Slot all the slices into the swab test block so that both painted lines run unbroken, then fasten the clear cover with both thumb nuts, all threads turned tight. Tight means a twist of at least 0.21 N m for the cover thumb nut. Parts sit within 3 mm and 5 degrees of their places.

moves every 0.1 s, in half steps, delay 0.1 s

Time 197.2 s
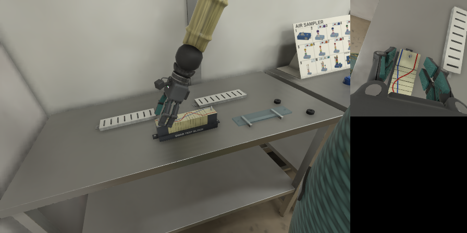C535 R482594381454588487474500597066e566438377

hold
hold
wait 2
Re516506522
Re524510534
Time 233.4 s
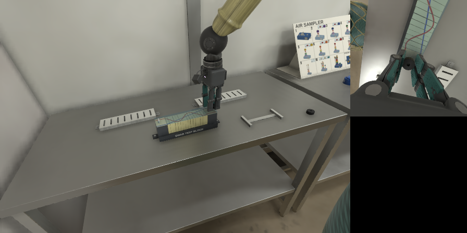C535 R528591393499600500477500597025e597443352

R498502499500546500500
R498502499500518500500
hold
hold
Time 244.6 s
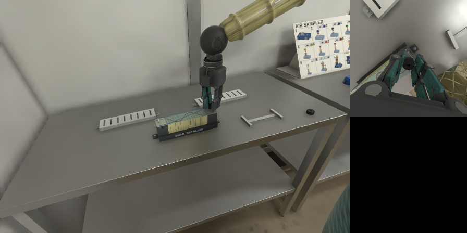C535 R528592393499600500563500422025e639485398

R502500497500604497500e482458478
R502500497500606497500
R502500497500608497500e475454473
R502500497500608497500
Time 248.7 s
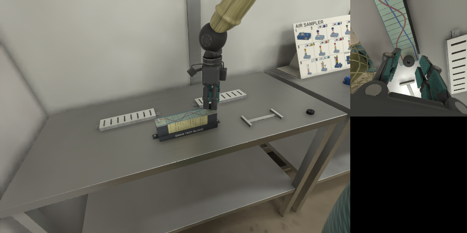C535 R530586393501600500528500596045e597438345

R619494506499410502500e644486553
R623498504499404502500e648494551
R621498500500404500500e650502545
R621498500501406498500e655512539
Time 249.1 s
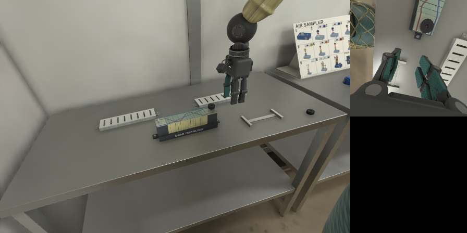C535 R556584394499600500461499592045e630436356

R623502502500406497500e659522533
R624502503500404497500e663530525
R620500502500406497500e665538516
R617498502500408497500e663546505
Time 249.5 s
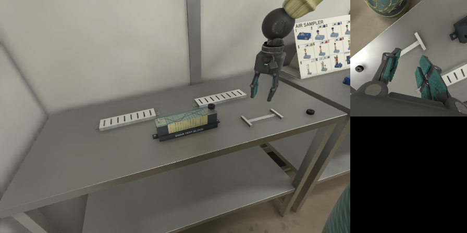C535 R583585394499600500409499542045e667443361

R617500502500410497500e662552494
R617500502498410499500e659560484
R617502502500410497500e656566475
R616504501501410498500e649574464
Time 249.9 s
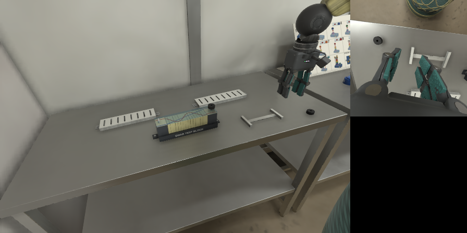C535 R609585395499600500403499474045e703457358

R602532503501420498500e616574474
R579566503500438497500e572568498
R546576503500462497500e529550518
R517564501500486497500e498526526
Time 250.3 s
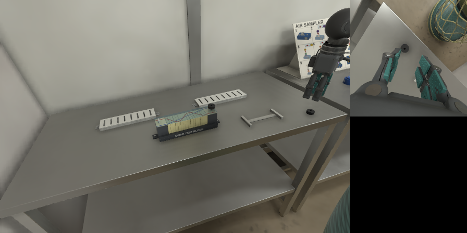C535 R627592395498600500428499430045e721469355

R504538498e486508522
Re491502508
R500500500501500498500
R500500500
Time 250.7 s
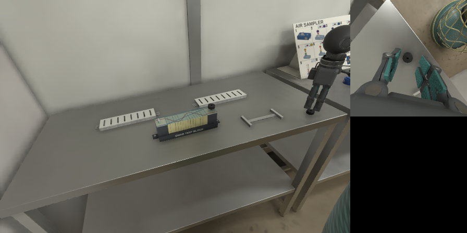C535 R630601395499600500433499426045e721473359

R498500499500500500495
R500510500
R502522501
R502528501
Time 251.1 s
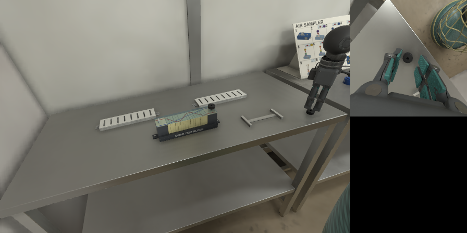C535 R630603395500600500433500426040e720473360

R502528501
R501526498e496514515
R500522500
R500516500
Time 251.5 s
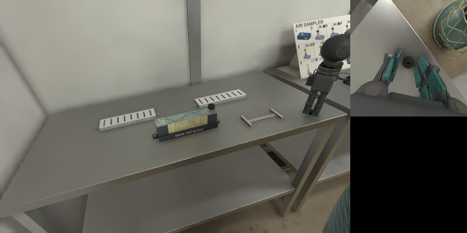C535 R630609396500600500433500426040e718476364

hold
hold
hold
hold
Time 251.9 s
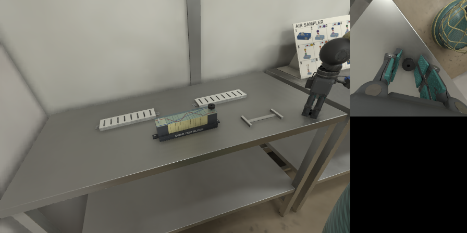C535 R630610396500600500433500426040e718476364

R500500500500500500460
hold
hold
hold
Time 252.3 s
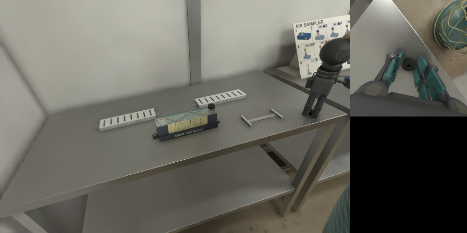C535 R631610396500600500433500426026e718476364

R497492500
R498470499
R498442499e517482468
R495408496500498500500e527476452
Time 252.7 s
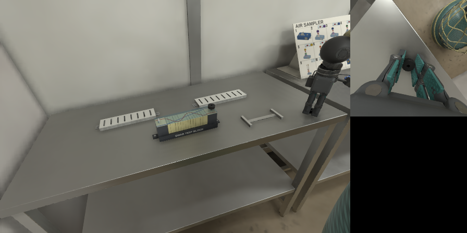C535 R630608396500600500433500426025e719475362

R481394495500484500500e514470455
R442412493498454499500e478470493
R403444491498428499500e442476536
R381476491498410499500e417486565
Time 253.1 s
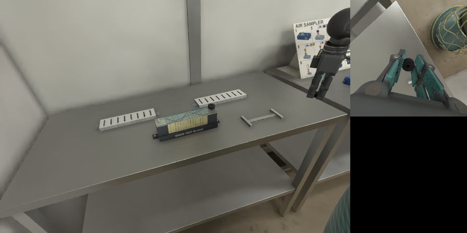C535 R622586395500600500452500412025e716467358

R375494489500402500500e407496574
R374502486499402502500e404506575
R374502486498402503500e402512571
R373502487498400503500e403516566
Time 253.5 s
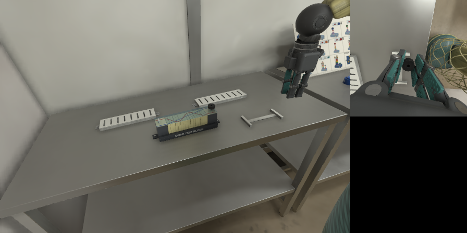C535 R599584392501600500514500401025e699466370

R371500486500400503500e401520562
R373500485500400503500e399526558
R373502485499400502500e397530554
R371502486499400502500e395536550
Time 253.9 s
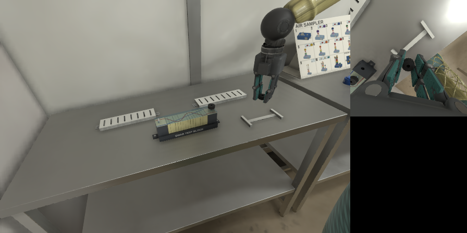C535 R568584389501600500584499445025e670471386

R371502486500400503500e396538546
R373502487499402504500e395542540
R374502486499402502500e395546535
R373502485499400502500e391550529
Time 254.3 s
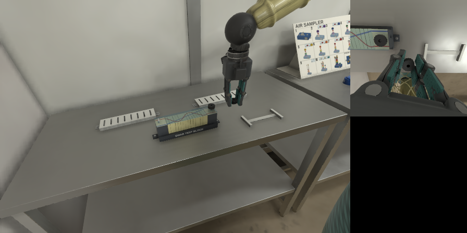C535 R544584387501600500600499508025e653477393

R371502486499400502500e390550524
R371502486500400503500e392550518
R373502485500402503500e393552511
R374502486500402503500e391554504
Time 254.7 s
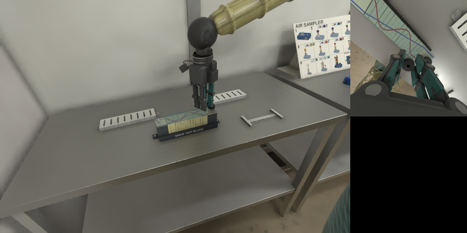C535 R513584383501600500560499580025e622490398

R389502487500412503500e404548499
R431502492500446503500e441530497
R472502496500478503500e476514499
R491500498500490503500e490508500
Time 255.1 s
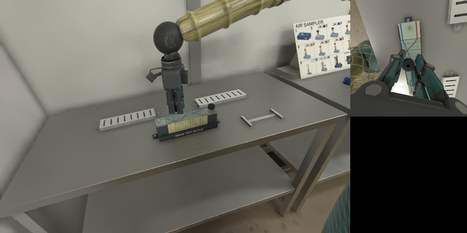C535 R494584381501600500513500599025e609497398

R490500497500490500500
R487500497500490500500
R487500497500492500500
R490500500500492500500
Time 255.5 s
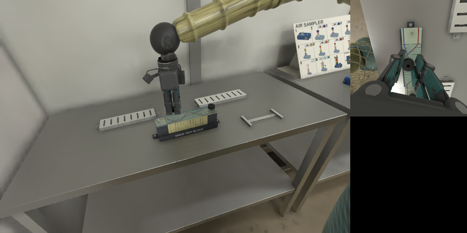C535 R491584381500600500505500600025e607498397

R490500500500492500500
R488500499500492500500
R487500497500490500500
R488500499500490500500e492510501
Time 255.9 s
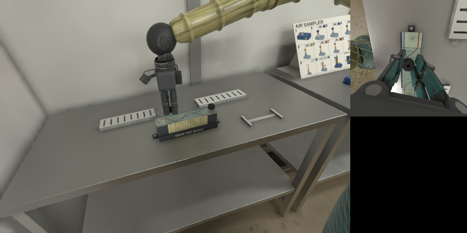C535 R489584381500600500499500600025e605499397

R490500497500492500500e492526507
R488502499500492500500e494536511
R488500499502492501500e494538511
R488500493500490500500e495564516
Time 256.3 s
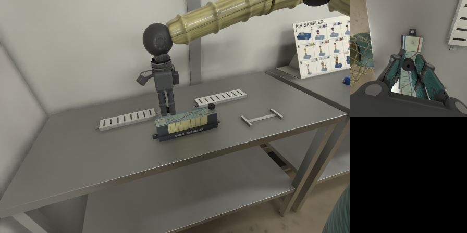C535 R486584380500600500492500600025e603504398

R487500487500490500500e492614524
R489502494500492500500e493652525
R497502508e491652515
R501502511e495600509
